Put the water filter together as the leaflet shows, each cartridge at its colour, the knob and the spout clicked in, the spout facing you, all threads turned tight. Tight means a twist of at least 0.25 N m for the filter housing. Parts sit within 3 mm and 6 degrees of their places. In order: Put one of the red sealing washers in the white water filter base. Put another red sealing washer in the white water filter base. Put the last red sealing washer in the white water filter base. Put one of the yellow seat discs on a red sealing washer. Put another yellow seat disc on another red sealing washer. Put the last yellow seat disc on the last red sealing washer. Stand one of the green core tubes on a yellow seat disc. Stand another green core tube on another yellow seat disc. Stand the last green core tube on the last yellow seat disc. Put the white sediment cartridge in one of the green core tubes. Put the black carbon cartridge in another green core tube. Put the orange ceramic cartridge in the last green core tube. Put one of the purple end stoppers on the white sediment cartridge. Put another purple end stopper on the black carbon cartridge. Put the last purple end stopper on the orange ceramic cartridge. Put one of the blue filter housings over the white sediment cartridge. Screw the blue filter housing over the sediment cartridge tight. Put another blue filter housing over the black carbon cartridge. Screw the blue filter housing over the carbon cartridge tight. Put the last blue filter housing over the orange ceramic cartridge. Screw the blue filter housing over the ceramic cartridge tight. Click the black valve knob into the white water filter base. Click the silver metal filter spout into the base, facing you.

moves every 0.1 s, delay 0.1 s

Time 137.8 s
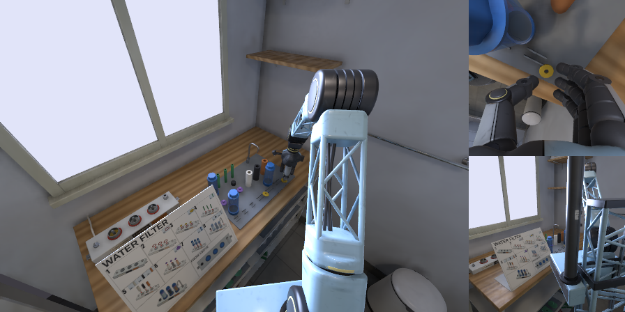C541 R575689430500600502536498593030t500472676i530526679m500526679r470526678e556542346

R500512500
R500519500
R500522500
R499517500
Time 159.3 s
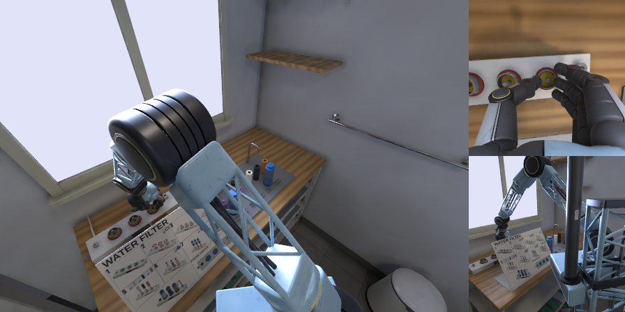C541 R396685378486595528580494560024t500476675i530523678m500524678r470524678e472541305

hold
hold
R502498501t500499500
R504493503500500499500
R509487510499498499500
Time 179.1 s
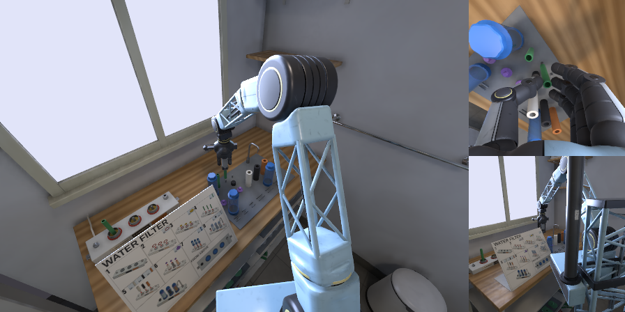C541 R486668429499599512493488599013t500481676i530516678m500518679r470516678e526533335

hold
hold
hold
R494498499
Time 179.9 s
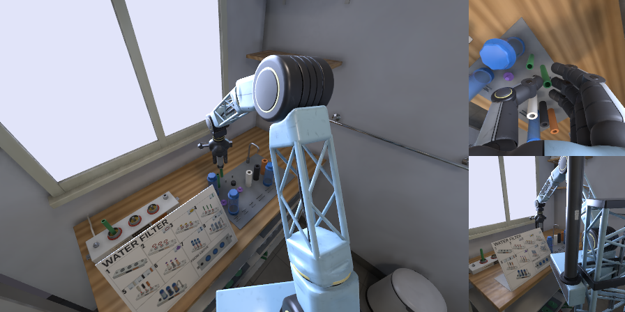C541 R478665428499599512491488599013t500481676i530516678m500518679r470516678e524533334

R439485492500496500500
R436486488500496500500
R436488485501496500500
R438491480501496501500
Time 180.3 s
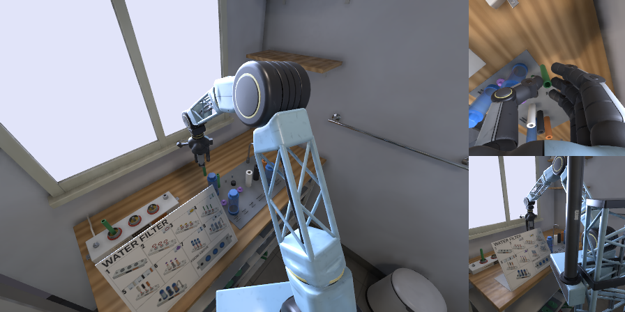C541 R454659425499599512486488598013t500481676i530516678m500518679r470516678e514536334

R439493477500496501500
R441496473500495501500
R441498469500495500500
R444499464501496500500
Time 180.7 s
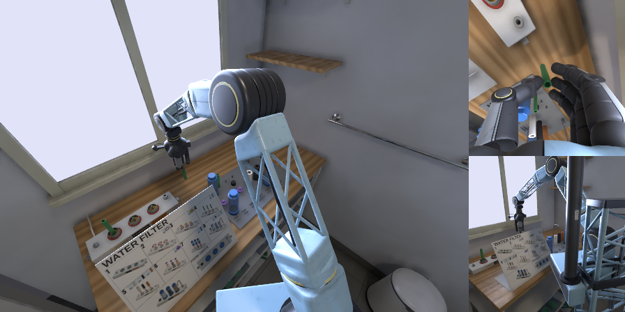C541 R429657416497599513480487597013t500481676i530516678m500518679r470516678e503538332

R446499460501496501500
R450500456500495501500
R453500454500495501500
R456500451500496500500
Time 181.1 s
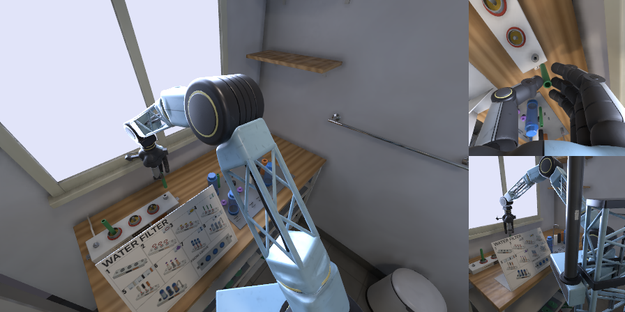C541 R404657397496599513474486596013t500481676i530516678m500518679r470516678e490540325

R459499448500496500500
R463500446500496500500
R466501447500496501500e487498483
R472503452500497501500
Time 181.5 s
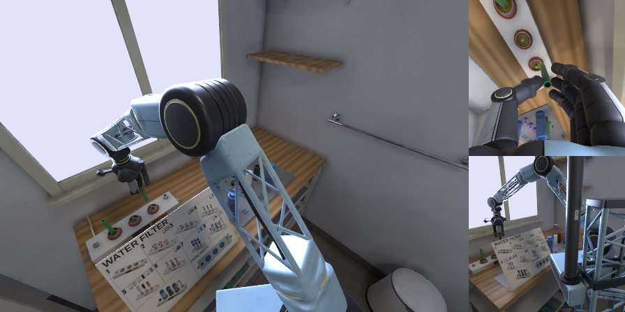C541 R388657376495599513468486594013t500481676i530516678m500518679r470516678e483539317

R479504461500497501500
R487505474
R493505486
R498503495
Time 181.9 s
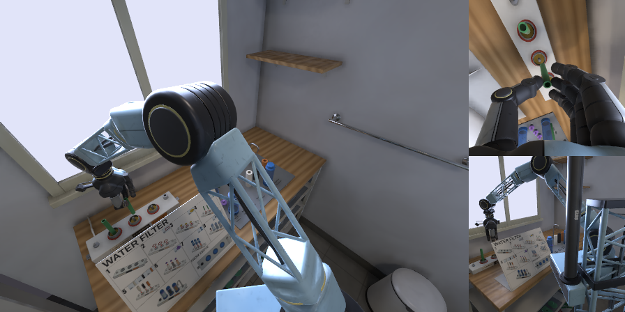C540 R382659365494599513466486593013t500481676i530516678m500518679r470516678e480539314

hold
hold
hold
R497504497
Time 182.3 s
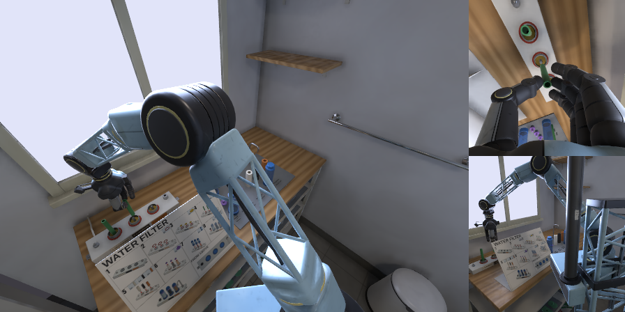C541 R381659364494599513466486593013t500481676i530516678m500518679r470516678e480539313

R495507495
R495508495
R498507498
R501506500
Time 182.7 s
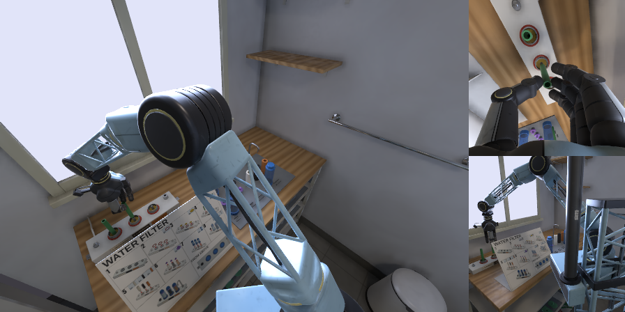C541 R380662362494599513466486593013t500481676i530516678m500518679r470516678e478541313

R502506501
R502506501
R501505501
R501504500
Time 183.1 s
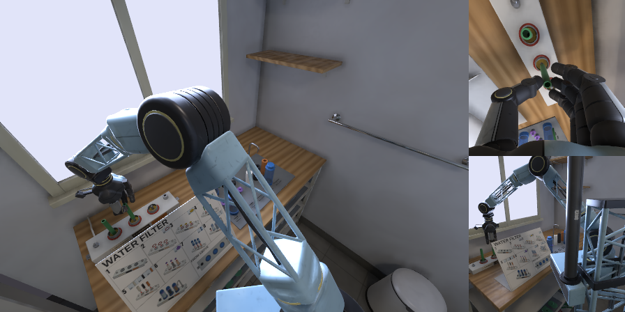C541 R380665363494599513466486593013t500481676i530516678m500518679r470516678e477541314

R501504500
hold
R500501500
hold
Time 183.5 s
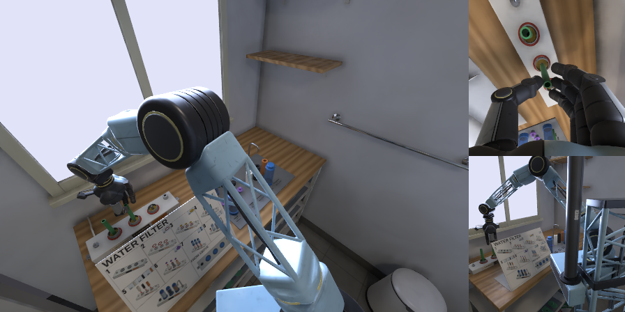C541 R380666363494599513466486593013t500481676i530516678m500518679r470516678e477542314

hold
R500504500
R500508500
R500511499
R499509499
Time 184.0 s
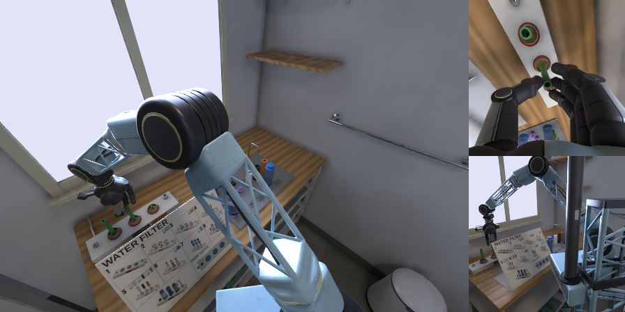C541 R380668363494599513466486593013t500481676i530516678m500518679r470516678e476543315

R500506499
R500502500
hold
hold
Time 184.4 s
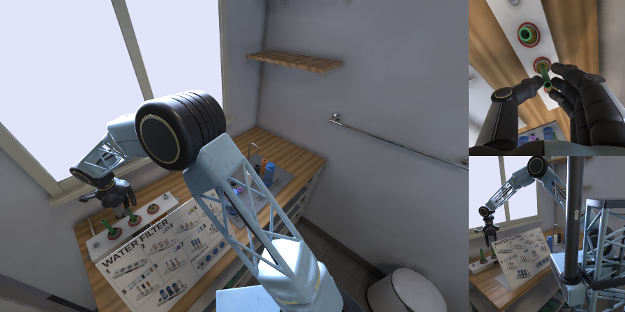C541 R380670362494599513466486593013t500481676i530516678m500518679r470516678e475543315

hold
Rt500501500
Rm500499500
Rt500499500m500501500
Ri500501500r500501500
Rt500499500i500502500m500501500r500502500
Rt500498500m500501500
Rt500496500i500504500m500503500r500504500
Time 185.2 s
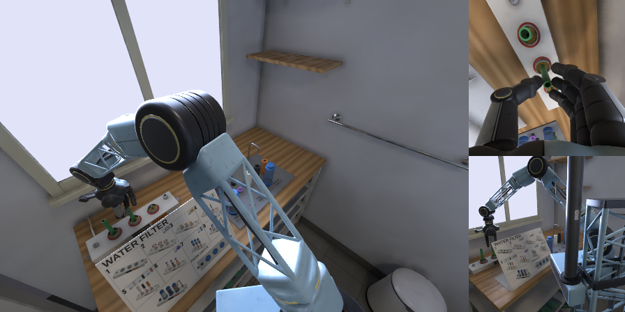C541 R380670363494599513466486593016t500480676i530517678m500519679r470517678e475543315

Rt500493500i500507500m500507500r500507500
Rm500506499r500507500
Rm500504499
hold
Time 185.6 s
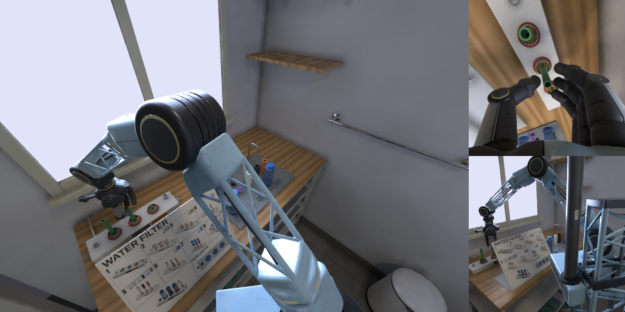C541 R380670363494599513466486593027t500474676i530523678m500525678r470523678e475543315

Ri500501500
R501499500
R503496502
R506491504500499500500
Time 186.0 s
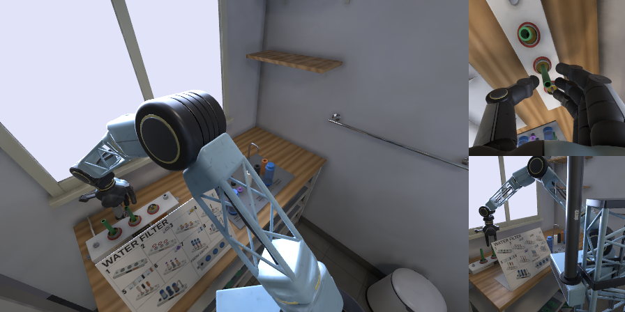C541 R381670363494599513466486593029t500473676i530525678m500525678r470525678e476543315

R515483509500498500500
R526478515500498500500
R539474524500497500500
R547474529499496499500
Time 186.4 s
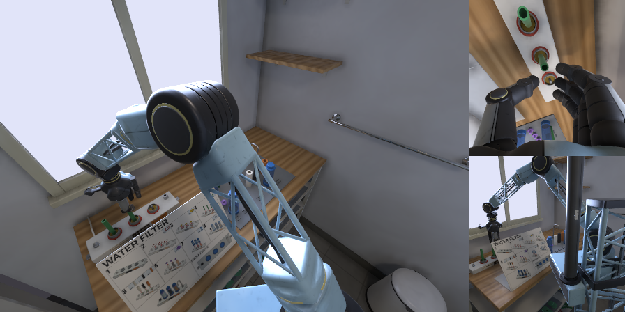C541 R388663367494599513464485592029t500473676i530525678m500525678r470525678e481539315

R553476533499496499500
R555480534499496499500
R556484535500495500500
R557489535500495500500
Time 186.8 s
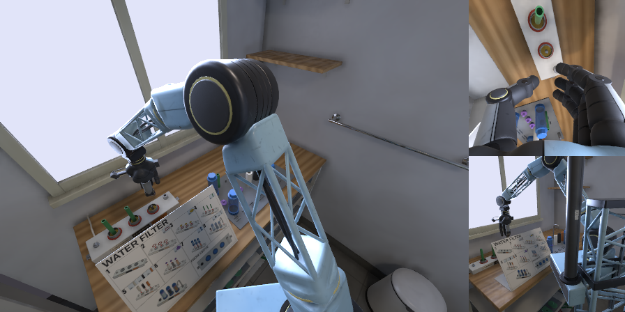C541 R409654380494599512458486590029t500473676i530525678m500525678r470525678e496531316

R558493535500495499500
R558496535499496499500
R558499536499496499500
R558501536500495499500
